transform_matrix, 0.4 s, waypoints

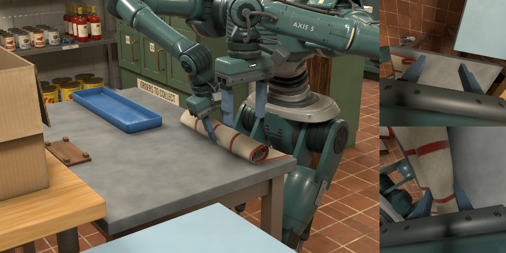R 294 50 30, -32 8 -94, 92 -22 -33, 43. L 463 273 168, 0 1 -100, 98 -20 0, 69. Base. Camera 1234 925 517, -65 -68 -35, -72 69 -2
right matrix: 0.230 0.920 -0.317 0.294 0.973 -0.216 0.080 0.050 0.005 -0.327 -0.945 0.030; gripper: 0.043
left matrix: 0.204 0.979 -0.002 0.463 0.979 -0.204 0.007 0.273 0.006 -0.004 -1.000 0.168; gripper: 0.069
base: 0.000 0.000 0.000

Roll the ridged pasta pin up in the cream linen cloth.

right matrix: 0.219 0.974 -0.051 0.333 0.976 -0.218 0.017 0.044 0.005 -0.053 -0.999 0.030; gripper: 0.033
left matrix: 0.204 0.979 -0.004 0.464 0.979 -0.204 0.006 0.273 0.005 -0.005 -1.000 0.168
